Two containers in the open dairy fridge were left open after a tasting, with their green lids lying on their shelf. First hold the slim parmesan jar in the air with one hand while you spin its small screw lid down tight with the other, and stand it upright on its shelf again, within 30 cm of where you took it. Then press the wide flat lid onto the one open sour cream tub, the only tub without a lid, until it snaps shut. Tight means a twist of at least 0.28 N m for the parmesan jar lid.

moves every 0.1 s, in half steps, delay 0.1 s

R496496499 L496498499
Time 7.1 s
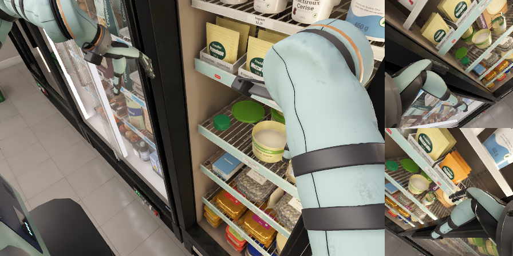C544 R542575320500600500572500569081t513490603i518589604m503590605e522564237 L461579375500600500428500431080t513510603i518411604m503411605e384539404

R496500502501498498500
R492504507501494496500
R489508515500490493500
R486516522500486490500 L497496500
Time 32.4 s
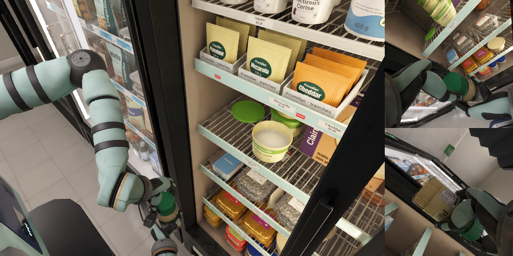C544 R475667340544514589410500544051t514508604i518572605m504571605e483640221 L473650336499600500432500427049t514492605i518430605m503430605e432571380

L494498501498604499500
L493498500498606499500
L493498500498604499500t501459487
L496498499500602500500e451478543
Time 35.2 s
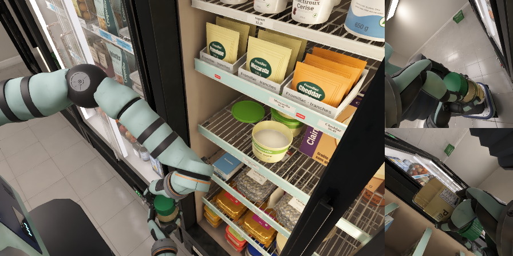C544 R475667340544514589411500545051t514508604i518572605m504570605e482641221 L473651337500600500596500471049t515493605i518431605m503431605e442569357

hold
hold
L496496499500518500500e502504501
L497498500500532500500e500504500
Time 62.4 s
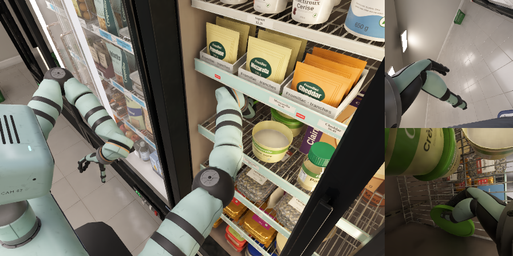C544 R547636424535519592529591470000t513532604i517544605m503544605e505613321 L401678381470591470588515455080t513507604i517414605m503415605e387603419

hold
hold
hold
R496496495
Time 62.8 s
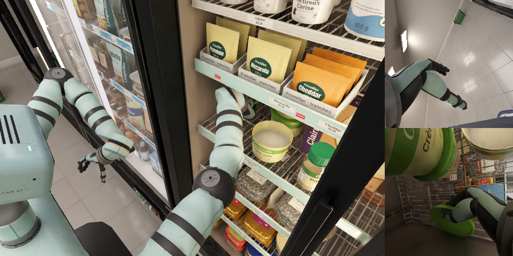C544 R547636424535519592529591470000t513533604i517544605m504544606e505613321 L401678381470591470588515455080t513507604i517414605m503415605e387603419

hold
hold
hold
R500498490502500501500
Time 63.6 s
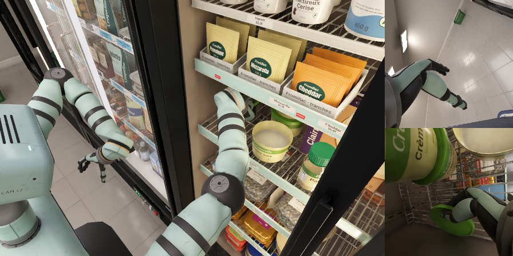C544 R546636420537513592528593476000t513533604i517544605m504544606e511612314 L402678381470591470588515455080t513507604i517414605m503415605e386603419

R476488455520510493500
R467480446520516490500
R463472443517518490500
R463464438513522492500
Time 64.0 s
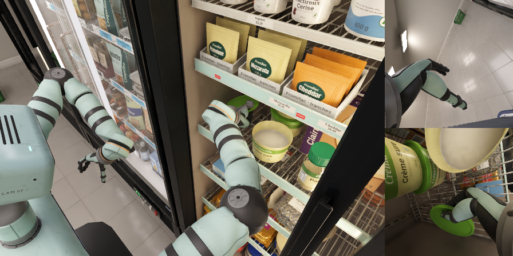C544 R540632409547497588532594486000t513533604i517544605m504544606e519607304 L402678381470591470588515455080t513507604i517414605m503415605e386603419

R468456435508524496500
R479450430500524503500
R487448426494524508500
R500450423488522509500
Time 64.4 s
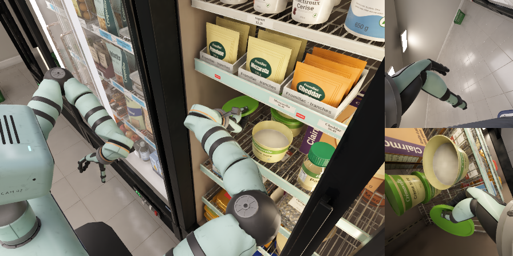C544 R536623394562496579528594482000t513533604i517544605m504544606e520598296 L402678381470591470588515455080t513507604i517414605m503415605e387603419

R511454421485520511500
R521462421485518514500e499460457
R531470421485516514500
R542474426486516512500
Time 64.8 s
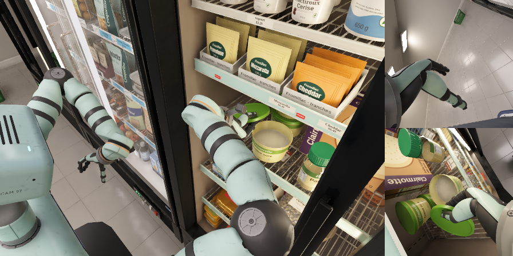C544 R540616377571510569517594470000t513533604i517544605m504544606e520589285 L401678381470591470588515455080t513507604i517414605m503415605e387603419

R546480434489516512500
R545484446493516510500
R540488460496514509500
R528490476497510508500
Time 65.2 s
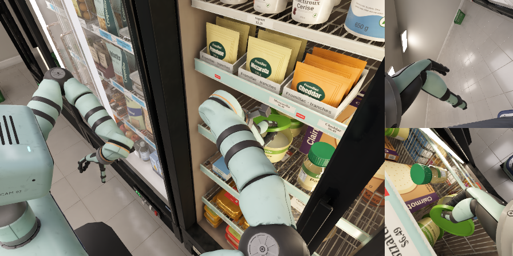C544 R550613365577519560506593463000t513533604i517544605m504544606e522588278 L402678381470591470588515455080t513507604i517414605m503415605e387603419

R519492487498506503500
R509494494499504502500
hold
hold
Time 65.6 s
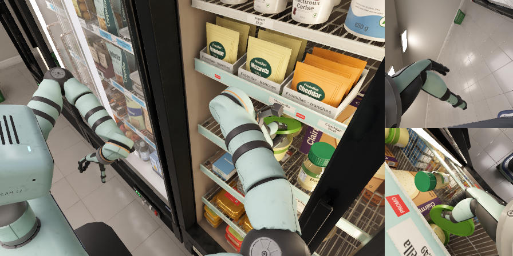C544 R553612363579522558502592462000t513533604i517544605m504544606e522588277 L402678381470591470588515455080t513507604i517414605m503415605e387603419

hold
hold
R498496499
R499496502
hold
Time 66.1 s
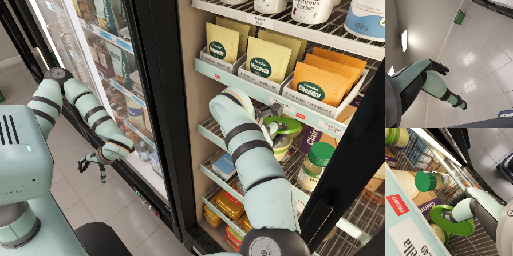C544 R553612363579522558502592462000t513533604i517544605m504544606e522588278 L402678381470591470588515455080t513507604i517414605m503415605e387603419

hold
hold
R498502503
R497510510
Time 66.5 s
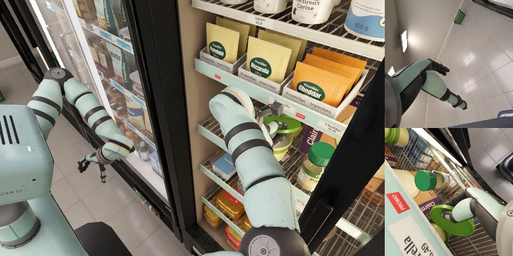C544 R553613364579522558502592462000t513533604i517544605m504544606e522588278 L402678381470591470588515455080t513507604i517414605m503415605e387603419

R497518520
R498522526t502512496m500495497
R499522522
R498518513
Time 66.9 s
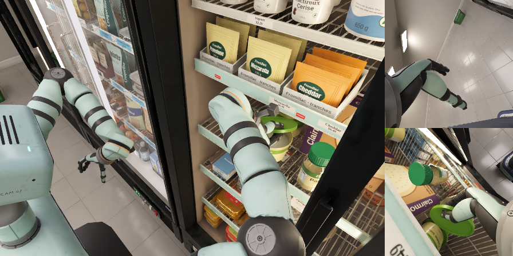C544 R553618369579522557502592462000t513532604i517544605m504544605e521590283 L402678381470591470588515455080t513507604i517414605m503415605e387603419

R499512502
R498508493
R499504492
R499500492t501509497i500494498m500497499
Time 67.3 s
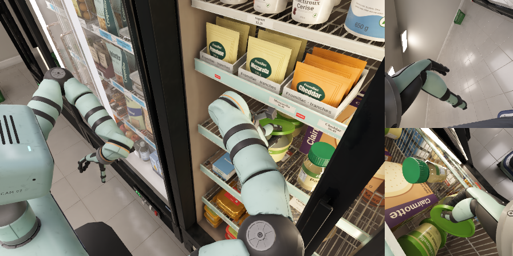C544 R553620369579522558502592462000t513532604i517544605m504544605e522591283 L402678381470591470588515455080t513507604i517414605m503415605e387603419

Rt500503499i500498499m500499499
Rt500499500i500501500m500501500
Rt500499500m500501500
Rt500498500i500502500m500502500
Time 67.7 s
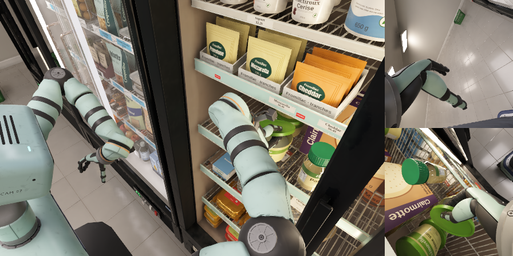C544 R553621369579522558502592462002t513531605i518545606m504545605e522591283 L402678381470591470588515455080t513507604i517414605m503415605e387603419

Rt500498500i500503500m500502500
Rt500494500i500507500m500507500
Rt500495500i500507500m500507500
Rt500497500i500506500
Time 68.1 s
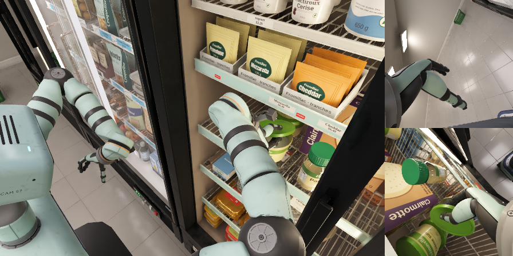C544 R553621369579522558502592462012t513526605i518551605m504551605e522591283 L402678381470591470588515455080t513507604i517414605m503415605e387603419

Ri500503500
R500496497t500499500i500502500m500502500
R498492496t500497500i500503500m500503500
R498490496t500498500i500502500
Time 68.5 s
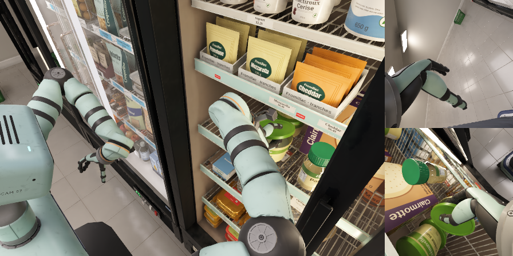C544 R553620369579522558502592462017t513525604i518554605m504554605e522591283 L402678381470591470588515455080t513507604i517414605m503415605e387603419

R499492494t500495500i500505500m500505500
Rt500498500i500502500m500502500
R499496494t500494500i500506500m500506500
R500494493t500498500i500502500m500502500
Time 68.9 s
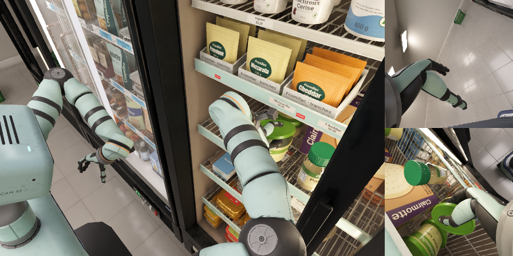C544 R553619368579522558502592462025t513521605i518558605m504558605e522591282 L402678381470591470588515455080t513507604i517414605m503415605e387603419

R500494493t500494500i500506500m500506500
R500496490
R505502474
R509506457
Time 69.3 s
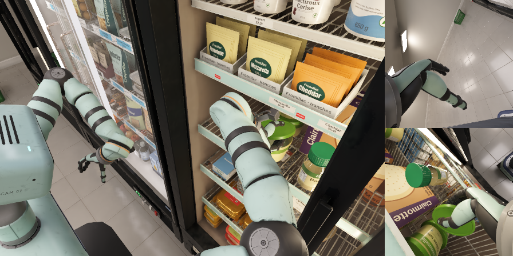C544 R554619365579522558503592462036t512516604i518564605m504564605e523591279 L402678381470591470588515455080t513507604i517414605m503415605e387603419

R511504444
R512500439
R509496454
R505494474500500500500
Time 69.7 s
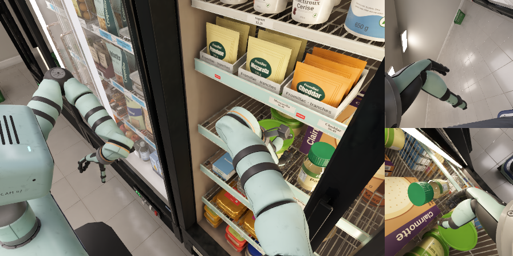C544 R557620354579522558503592462037t512515604i518564605m504564605e525592268 L402678381470591470588515455080t513507604i517414605m503415605e387603419

R501494488
hold
hold
hold
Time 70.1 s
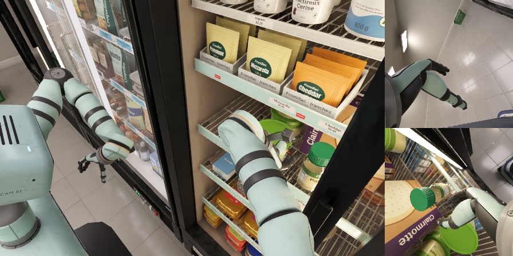C544 R557620353579522558503592462037t512515604i518564605m504564605e525592267 L402678381470591470588515455080t513507604i517414605m503415605e387603419

hold
R498496499497498498500t500503500i500499500m500499500
R496494502495494494500t501507499i500496499m500498499
R495492506490490490500t500504500i500495500m500495500
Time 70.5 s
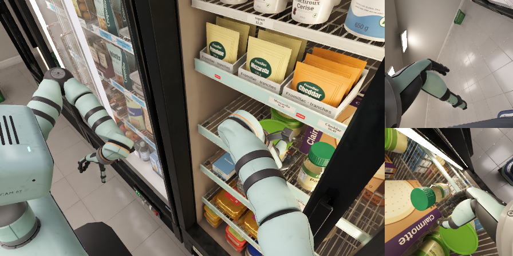C544 R557620353578521559505591460033t513517604i518563605m504564605e525592267 L402678381470591470588515455080t513507604i517414605m503415605e387603419

R493492510483488485500t500504500i500498500m500499500
R493492512481486481500t500500501i500499500m500499500
R494490515480484480500t500503500i500495500m500495500e495494516
R494492515478482479500t500504500m500495500
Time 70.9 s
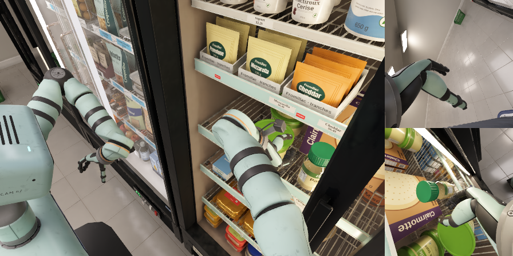C544 R556618356574520564521583449027t513520605i518560605m504561605e524591270 L402678381470591470588515455080t513507604i517414605m503415605e387603419

R494492515478482479500t500505500
R494492515478484479500t500504500i500495500m500495500
R493492517478484479500t500504500i500495500
R493492517480484480500t500504500i500495500m500495500
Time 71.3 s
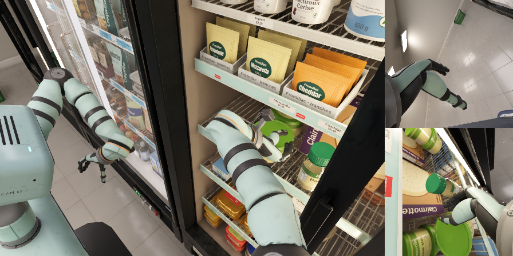C544 R555617361568520570541569440016t513525605i518553605m504554605e524591274 L402678381470591470588515455080t513507604i517414605m503415605e387603419

R494494515480484480500t500505500i500495500m500495500
R492496514478482479500t500505500i500495500m500495500
R492496514478482479500t500505500i500495500m500495500
R492496514480484480500t500505500i500494500m500495500
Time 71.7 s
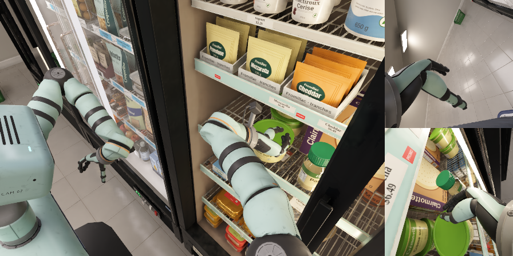C544 R553617365562522575559551437005t513531605i518547606m504549605e524591277 L402678381470591470588515455080t513507604i517414605m503415605e387603419

R492498514480484480500t500505500i500494500m500495500
R491500516478482479500t499505500m500495500
R493500517478482479500t500504499m500499500
R496502519478484479500t500509497i499493498m500497499
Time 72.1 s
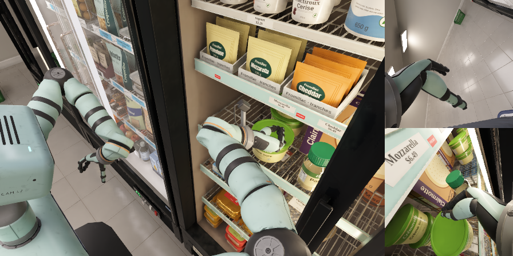C544 R552617369556526579573530439000t513535605i518544606m504543605e524592279 L402678381470591470588515455080t513507604i517414605m503415605e387603419

R496506522477484481500t501507498i499495498
R499510524479484482500t500505498m500498499
R501512526481486481500
R501516523483488485500
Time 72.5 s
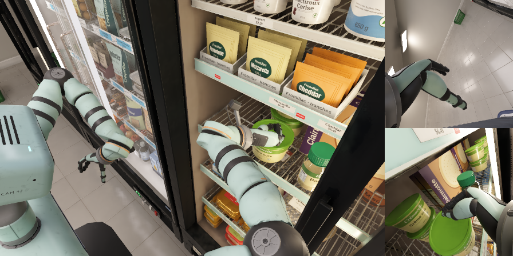C544 R552620375551532580583508445000t512536604i517543606m504543605e524594282 L402678381470591470588515455080t513507604i517414605m503415605e387603419

R503518517488490489500t501505499
R501516508493494492500i500496499
R499514502
R498510499t501504498i500496499
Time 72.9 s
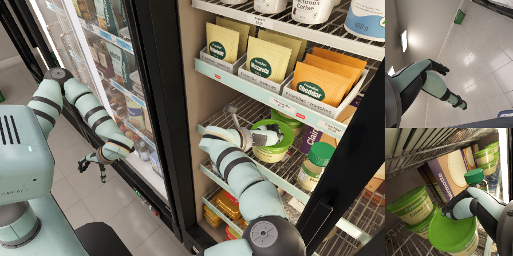C544 R552624378549534580586500448000t512536605i518543606m504543605e524597285 L402678381470591470588515455080t513507604i517414605m503415605e387603419

R498506499t501503499i500497499
Rm500499500
Rt501504499i500497499
Ri500498499
Rt500504499
Rt500503499
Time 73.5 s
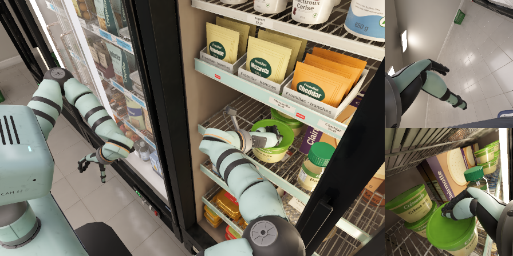C544 R552626378549534581586500448000t512535605i518541605m504542605e524597285 L402678381470591470588515455080t513507604i517414605m503415605e387603419

R500502497i500499500
R500508497i500501500
R498512499
R498518499i500499500
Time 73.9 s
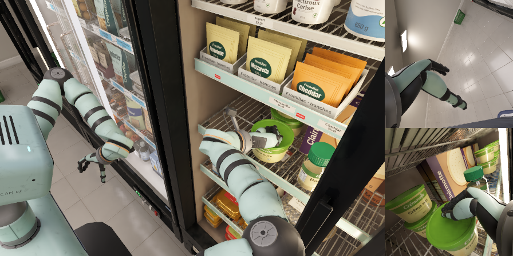C544 R552626378549533581586500448000t512535605i518542605m504542605e524598285 L401678381470591470588515455080t513507604i517414605m503415605e387603419

R500522497
R501524498t501504498
R501526498t501504498
R501528498t501505498i499497499
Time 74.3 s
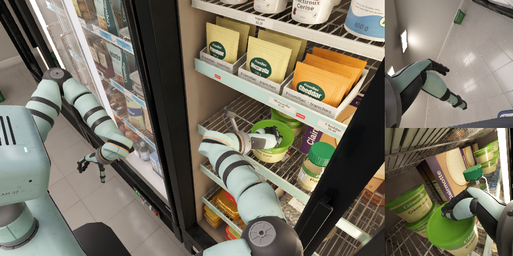C544 R552626378549532581586500448000t512535604i519543606m505543605e525598285 L401678381470591470588514455080t513507604i517414605m503415605e387603419

hold
hold
R504530498
Ri500497499
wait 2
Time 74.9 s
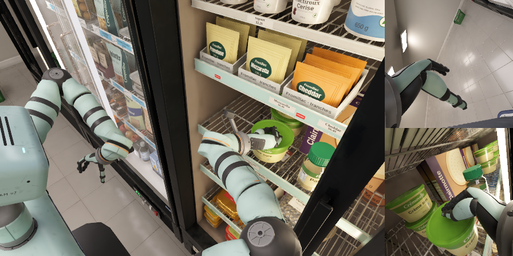C544 R552626378549531581586499448000t512536604i518543606m505544605e525599286 L401678381470591470588514455080t513507604i517414605m503415605e387604419

R504522498
R504516498
R504504498
R501490496t500504499
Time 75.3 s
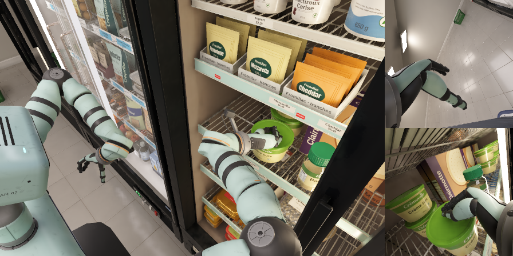C544 R552626378549532581586500448000t512536604i519543606m505543605e524598285 L401678381470591470588515455080t513507604i517414605m503415605e387604419

R494476491t500501500i500500499m499500500
R487462483t500499500i500502500m500502500
R478464476500498500500t500491500i501510500m500509500
R472474470t500496500i500504500m500503500
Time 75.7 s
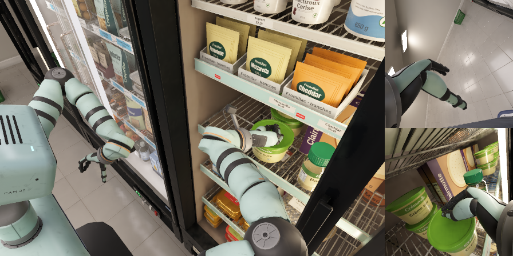C544 R551621376548534581586500449000t512535604i519544606m504544605e524595282 L402678381470591470588515455080t513507604i517414605m503415605e386603419

R469484465t500492500i499508500m500507500
R467492464t501497500i499503500m500502500
R469496465t501492500i499507500m500508500
R469498465t501498500i500502500m500503500
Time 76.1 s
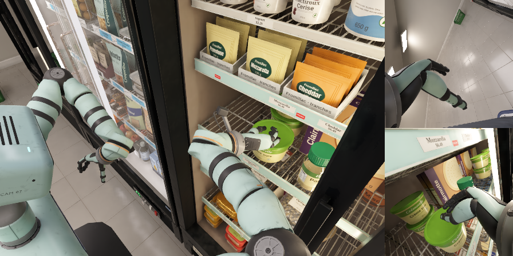C544 R544619368548534581586500449011t512528604i518551606m504550605e524592276 L402678381470591470588515455080t513507604i517414605m503415605e386603419

R467500464t500494500i500506500m500507500
R467500464t500498500i500502500m500502500
R466498465t500493500i500507500m500507500
R468498466498502499500t500498500i500502500m500502500
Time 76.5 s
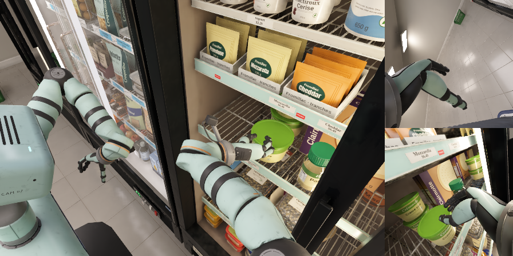C544 R537619360548534581586500449021t512523604i518556606m504556605e523589272 L402678381470591470588515455080t513507604i517414605m503415605e387603419

R469500465t500493500i500507500m500507500
R469500465t500498500i500501500m500502500
R467498464t500493500i500506500m500507500
R467496464t500493500i500506500m500506500
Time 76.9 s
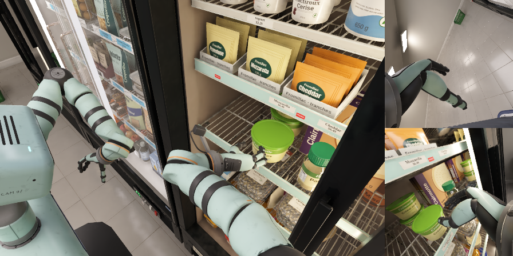C544 R530619353549534581586499449031t512518604i518561606m504562605e522586269 L402678381470591470588515455080t513507604i517414605m503415605e387603419

R470498466
R476498472
R483498480
R488498486
